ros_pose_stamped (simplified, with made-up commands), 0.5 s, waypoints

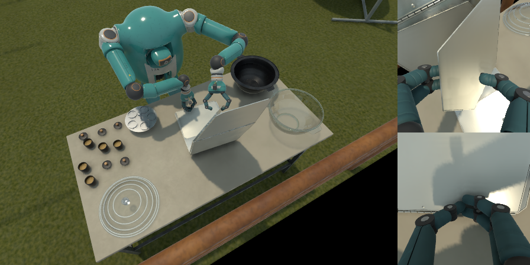R 343 96 21, 17 7 -98, -3 -100 -8, 0, tips 0 -6 142, 12 6 144, -12 3 142. L 613 142 298, 68 -30 -67, -55 -81 -21, 46, tips 0 32 129, 12 -31 131, -12 -31 130. Base. Camera 1191 -214 1185, -48 21 -85, 41 91 0
right_pose: {position: {x: 0.3432, y: 0.0958, z: 0.0206}, orientation: {x: -0.996, y: 0.019, z: -0.084, w: 0.037}}
right_gripper: {position: 0.0000}
right_thumb: {thumb_x: 0.0000, thumb_y: -0.0061, thumb_z: 0.1420}
right_index: {index_x: 0.0115, index_y: 0.0057, index_z: 0.1444}
right_middle: {middle_x: -0.0115, middle_y: 0.0032, middle_z: 0.1416}
left_pose: {position: {x: 0.6129, y: 0.1419, z: 0.2984}, orientation: {x: 0.860, y: -0.310, z: 0.405, w: 0.027}}
left_gripper: {position: 0.0459}
left_thumb: {thumb_x: 0.0000, thumb_y: 0.0321, thumb_z: 0.1294}
left_index: {index_x: 0.0115, index_y: -0.0310, index_z: 0.1305}
left_middle: {middle_x: -0.0115, middle_y: -0.0310, middle_z: 0.1304}
base: {forward: 0.0000, left: 0.0000, turn_left: 0.000}

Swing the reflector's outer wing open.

right_pose: {position: {x: 0.3411, y: 0.0912, z: 0.0116}, orientation: {x: -0.996, y: 0.015, z: -0.082, w: 0.030}}
right_thumb: {thumb_x: 0.0000, thumb_y: -0.0066, thumb_z: 0.1431}
right_index: {index_x: 0.0115, index_y: 0.0047, index_z: 0.1439}
right_middle: {middle_x: -0.0115, middle_y: 0.0082, middle_z: 0.1444}
left_pose: {position: {x: 0.5299, y: 0.0567, z: 0.3278}, orientation: {x: 0.911, y: -0.214, z: 0.337, w: 0.110}}
left_gripper: {position: 0.0455}
left_thumb: {thumb_x: 0.0000, thumb_y: 0.0320, thumb_z: 0.1294}
left_index: {index_x: 0.0115, index_y: -0.0303, index_z: 0.1305}
left_middle: {middle_x: -0.0115, middle_y: -0.0303, middle_z: 0.1304}
base: {forward: 0.0003, left: -0.0003, turn_left: 0.000}
